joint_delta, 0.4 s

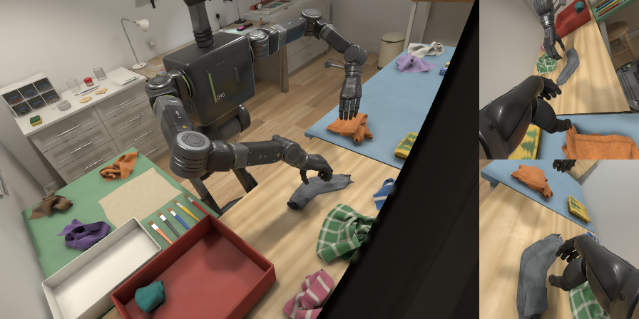R joints 86 24 -113 98 71 -28 15, 422 35 886, 1 2 -100, 34 94 3, 44, tips 15 17 124, 21 76 125, 4 76 125, -13 76 121, -28 78 109. L joints 82 90 -97 110 121 -50 -63, 347 350 968, 3 -7 -100, -40 91 -7, 60, tips 15 -9 124, 21 -84 125, 4 -84 125, -13 -85 122, -28 -87 109. Torso joints 358. Base. Camera 843 -561 1619, -63 44 -64, 68 72 -17

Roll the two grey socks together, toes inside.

R434402574442285396778500t500500500i500500500m500500500r500500500l500500500 L500500500501500500501500t500500500i500500500m500500500r500500500l500500500 B500500500
